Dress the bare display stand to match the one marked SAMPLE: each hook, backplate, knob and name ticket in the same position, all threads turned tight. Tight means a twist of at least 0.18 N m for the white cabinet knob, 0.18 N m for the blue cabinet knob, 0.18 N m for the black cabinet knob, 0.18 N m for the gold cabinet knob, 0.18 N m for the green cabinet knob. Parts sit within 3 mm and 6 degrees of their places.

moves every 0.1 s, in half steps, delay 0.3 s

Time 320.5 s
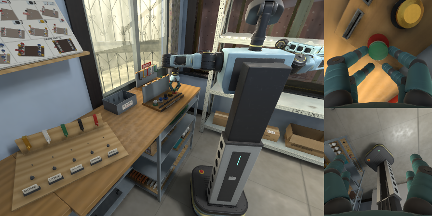C531 R710603535500600500567500425112t519434631i519566631m481566631r481434631e756558474 L534656588500600500400500497033t519525631i519476631m481486631r481515631e515574518

Lm500505500r500496500
Lt500499500m500501500r500499500
Lt500489497i500516496m500514493r500487494
Lt500479492i500530488m500526483r500474484
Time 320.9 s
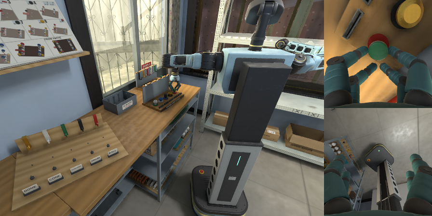C531 R710603535500600500567500425112t519434631i519566631m481566631r481434631e756558474 L534655588500600500400500497034t519525631i519475631m481492631r481511631e515574518

Lt500473487i500538479m500533473r500466474
Lt500474488i500537480m500532475r500468476
L503496497502508501500t500474488i500538479m500532475r500467476
L510496495502550501500
L517496494500596500500e503496503
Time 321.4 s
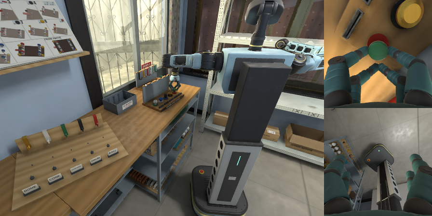C531 R710603535500600500567500425112t519434631i519566631m481566631r481434631e756558474 L534656588500600500400500497027t519522630i519478630m481496629r481506629e515574518

L521498491500628500500e502492505
L520498486499638502500
L518496481499640502500
L512496479499642502500
